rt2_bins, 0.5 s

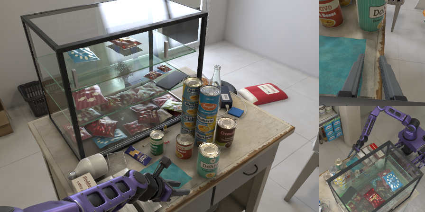R 664 -184 817, 77 5 -64, 6 -100 0, 31. Camera 260 -613 1550, 49 66 -57, 80 -59 0

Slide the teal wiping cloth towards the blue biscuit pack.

0 128 128 122 128 128 128 155
